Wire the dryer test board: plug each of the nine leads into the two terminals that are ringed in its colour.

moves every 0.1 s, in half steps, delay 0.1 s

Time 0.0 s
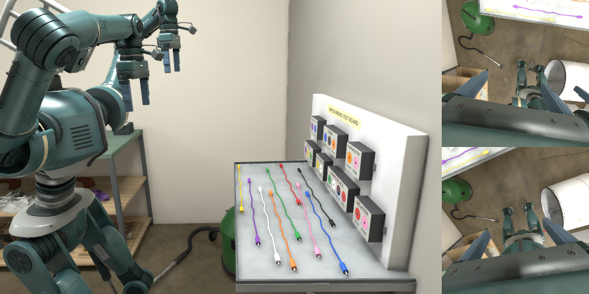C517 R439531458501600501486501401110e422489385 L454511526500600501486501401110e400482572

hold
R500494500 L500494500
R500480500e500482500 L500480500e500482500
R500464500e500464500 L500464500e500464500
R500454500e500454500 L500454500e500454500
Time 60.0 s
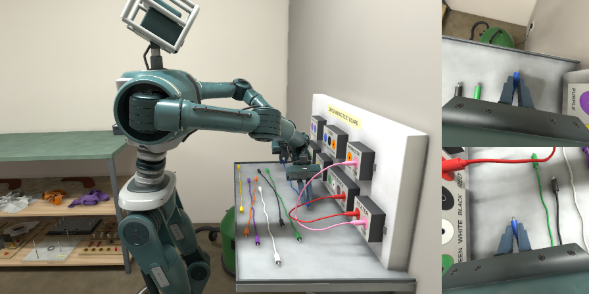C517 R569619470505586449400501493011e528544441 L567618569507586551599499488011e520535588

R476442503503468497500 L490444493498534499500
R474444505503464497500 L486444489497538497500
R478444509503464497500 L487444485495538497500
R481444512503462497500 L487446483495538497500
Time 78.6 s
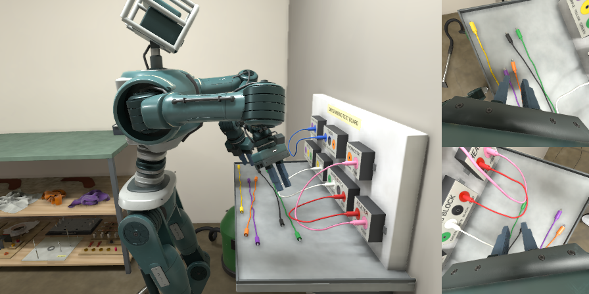C517 R544596450534587465420508441025e521525398 L523606530533588535582492443025e527526574

R471516515495536504500 L494532571503460503500
R473520516495534504500 L520528567504462505500
R475522516497534505500e513508538 L540524565506462505500
R477526515497536505500e513500544 L558520562506460505500
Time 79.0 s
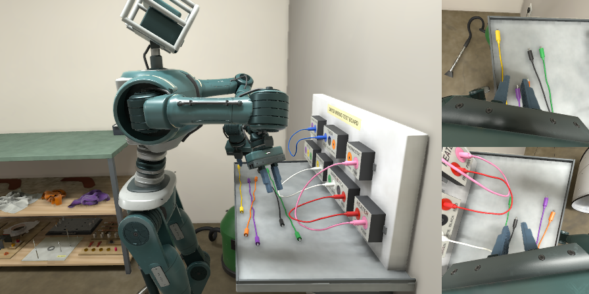C517 R538600453521587455407504463025e525529406 L521612544519588545595496468025e522530585

R479530514497534503500 L564518556503462503500
R481540512497530503500 L576514545503468503500
R483544507497524503500 L579512533503474503500
R488538503499516502500 L570510517502482501500
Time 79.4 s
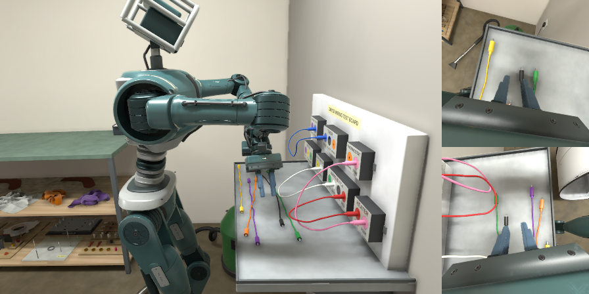C517 R533606456507586450401501487025e527532413 L534616556503586550600499495025e518530591

R494530500500510500500 L550506506500490500500
R498516499500504500500 L527502500
hold
hold
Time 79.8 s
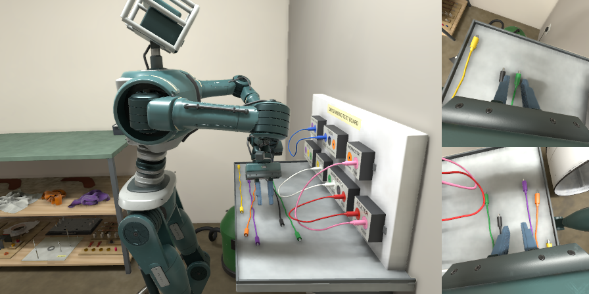C517 R532613456502586449400500496025e527537415 L546617558498586551600501504025e520531588

hold
R500500500 L505510503
L509520504502502499500
L514528506502504499500
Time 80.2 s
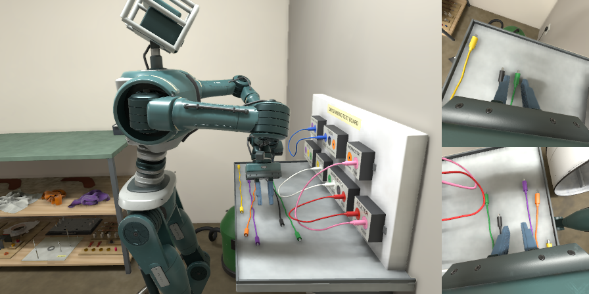C517 R532613456502586449400500495025e527537415 L546619558498586551600500503025e521532587

L516530506
L509528504500502500500
L504524501
L502518501
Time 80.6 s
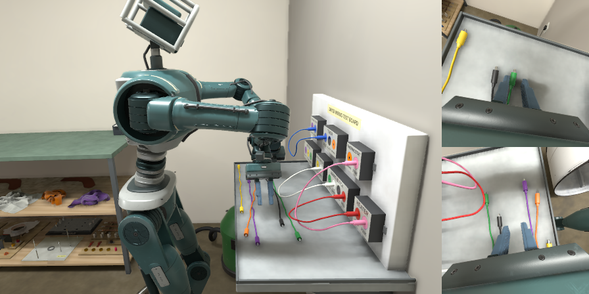C517 R532613456502586449400500495025e527537415 L549624559499586552600500502025e521535586

L500514500499500498475
L499508498
L503506495
hold
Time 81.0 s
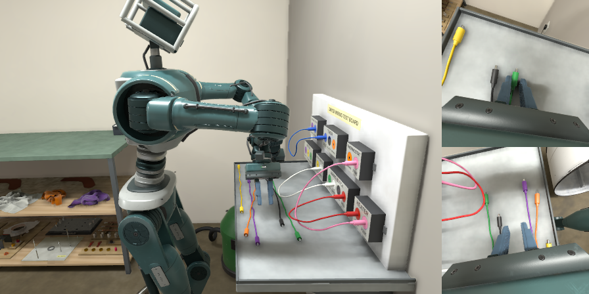C517 R531613456502586449400500495025e527537415 L548626559499585552600500501013e521536585

hold
hold
hold
hold
R511502501 L501500510
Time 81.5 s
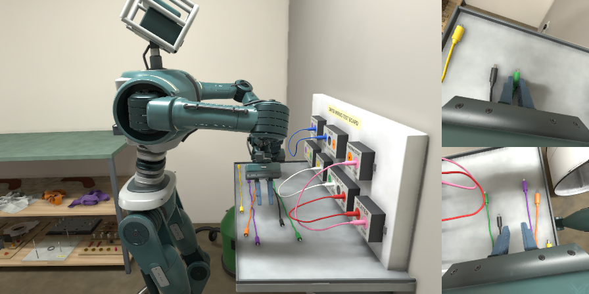C517 R532613456502586449400500495025e527537415 L549626559500585552600500501011e522537585

R521504500 L500494523
R532506501 L499486540500500500500e483482528
R539506499 L498480549e482476530
R546508499e500504500 L497486555e475482536
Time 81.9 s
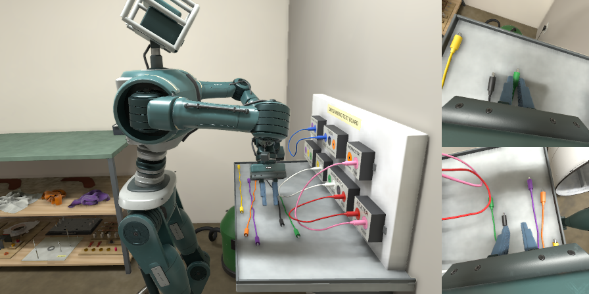C517 R536613456502586449400500495025e527537416 L549624564500586552600499501011e520535588

R548510499e502502508 L496492557501500502500e466502541
R550508500 L498496559e463510544
R548510499 L496502557
R539508499 L497500547
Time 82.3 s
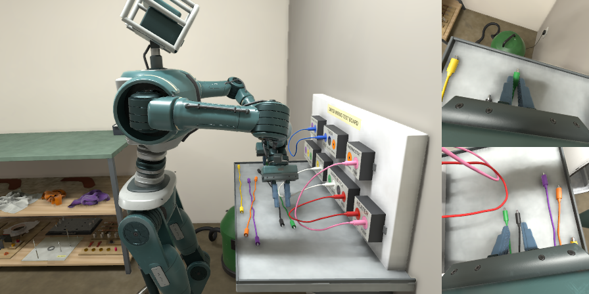C517 R546615456502586449400500495025e528537417 L548623576499586552600500501011e513534597

R529506500 L499498534
R516502499 L499498517
L500500506
R500500500
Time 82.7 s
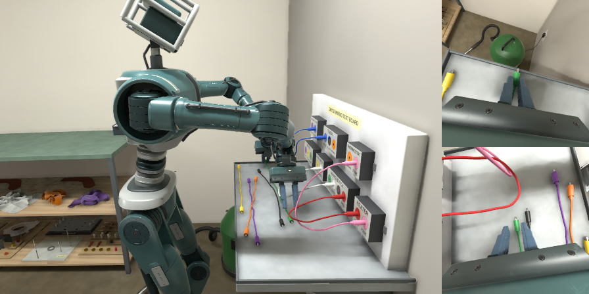C517 R552616456502586449400499495025e528538419 L548623582500586552600500501011e509533601

hold
R500502500
R499510498499502498500
R500520494
R500528492500504500500
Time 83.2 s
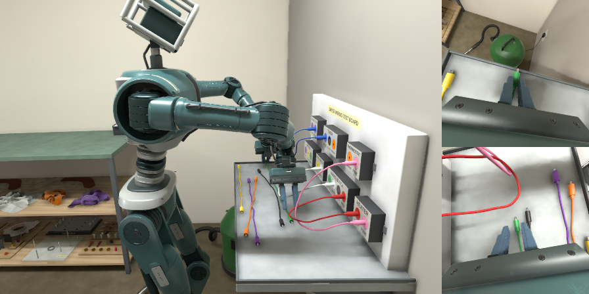C517 R552618455502586448400500496025e528538419 L548623582500586552600500501011e509533601

R501532489500506500500
R500530494
R499524498
R500518500
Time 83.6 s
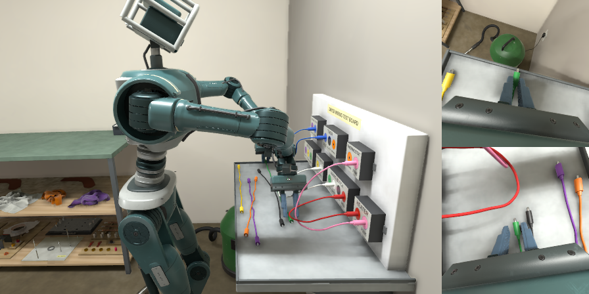C517 R552624454501586448400500499025e527542420 L548623582500586552600500501011e509534601

R500514500500500500475
R501508502
hold
R495506504
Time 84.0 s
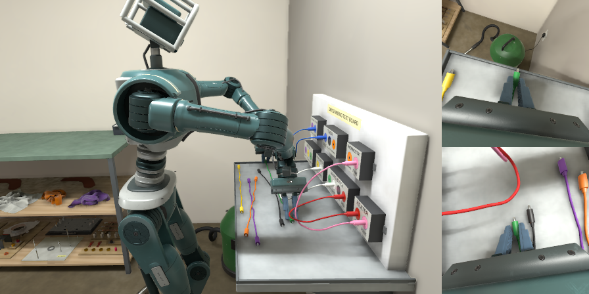C517 R552625454501585448400501499013e527543420 L548623582500586552600500501011e509533601

hold
hold
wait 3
R498494501 L500492500
R496480499502498501500 L502484499500502500500
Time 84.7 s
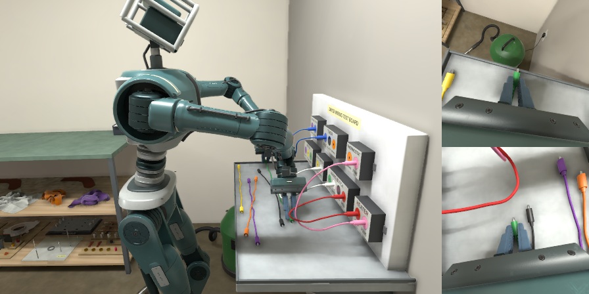C517 R552625454501585448400501499011e527543421 L548623582500586552600500501011e509534601

R491462498502492499500 L501472498500508500500
R479458500501486498500 L499464496500516500500
R465464502501476498500 L501462496498524499500
R457476502501470498500 L500464494498532499500
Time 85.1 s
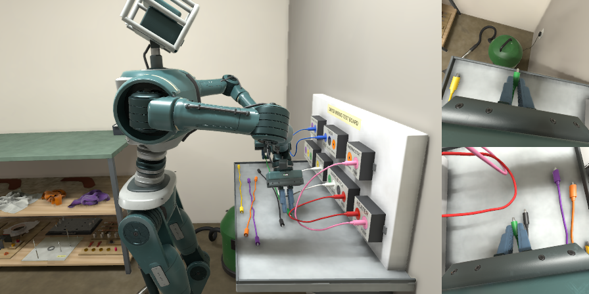C517 R549618454506586450400502491011e528539417 L548617582504586551600499493011e508531603

R457478504503466497500 L503466489498536499500
R460474505503466497500 L504464484498538499500e469500524
R469468507504466499500 L508466483498538499500e471500521
R476464509504464499500 L509466481497538497500
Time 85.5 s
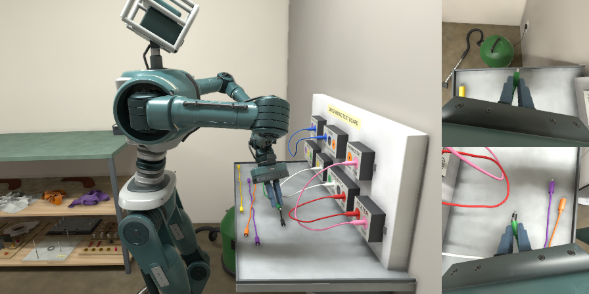C517 R540613455520587455406504467011e527534413 L549609579518587546595498467011e502528608

R493460512503464497500 L514468475497536497500
R508460514503466497500 L519472472498536499500
R525466515505466496500 L523478470498536499500
R534474517505466496500 L526482469497538497500
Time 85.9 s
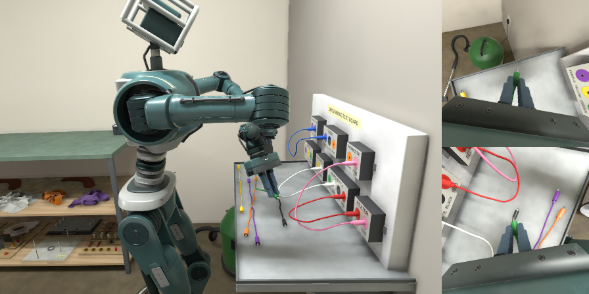C517 R539605458532587464417507445011e526528410 L552603574531587538582495443011e498526611

R541480519503466497500 L527486465497538497500
R542486523503464497500 L529492462498538499500
R545490524505464496500 L531496462498538499500
R545494524505466496500 L530498460497536497500
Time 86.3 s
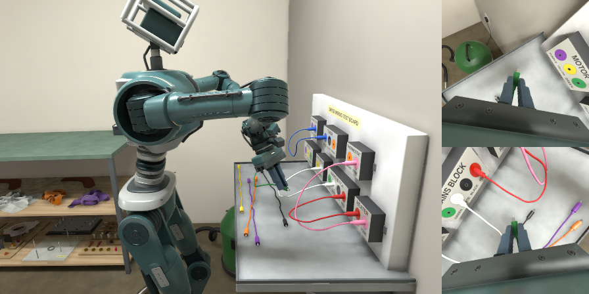C517 R548601463542587476434511426011e525523407 L558600566542587526564492423011e497525611

R543498527505466496500e497486497 L529500458497536497500
R542500529503464497500e498492494 L529504458498538499500
R540500530503464497500e499498496 L527506459498538499500
R541504532505464496500 L527506457497538497500
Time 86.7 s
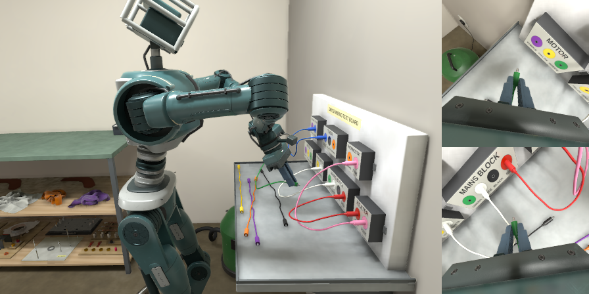C517 R557600468549587489455514412011e524521406 L564601558549587512541490409011e499525609

R543506533505466496500 L527508457497538497500
R546506535505466496500 L529508456498538499500
R548508536505466496500 L532508453498536499500
R547510532505466496500 L533508455498534499500
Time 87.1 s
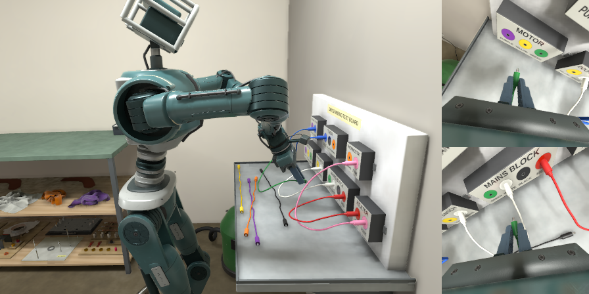C517 R568602476552585507482518403011e524523406 L571602547552586495511487401011e504525606

R541508526503474497500 L525508465498528499500
R530506518501482498500 L519506478498520499500e513494488
R522502510 L516504489
R518500503 L517500495
